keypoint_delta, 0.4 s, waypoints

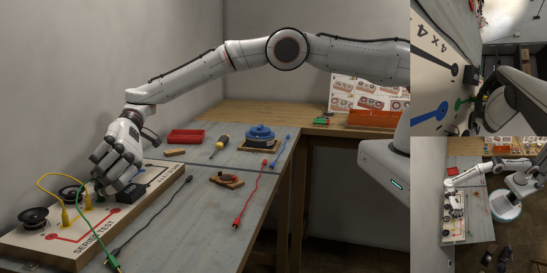R -265 380 808, -63 64 -43, 50 -8 -86, 0, tips 24 54 154, 26 80 156, 9 62 94, -14 58 83, -30 58 75. Base. Camera 1232, -1 29 96, 100 2 0

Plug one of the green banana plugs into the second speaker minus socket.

R501511498501501500501501500t505528483i505475483m500501495r500502496l500501498 B500500500
